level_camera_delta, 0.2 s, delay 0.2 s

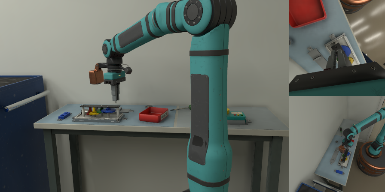R -137 278 1205, -1 100 0, -45 -1 -90, 8. Camera 379, -1 22 98, 100 2 0

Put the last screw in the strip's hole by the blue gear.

R508508498500500500493
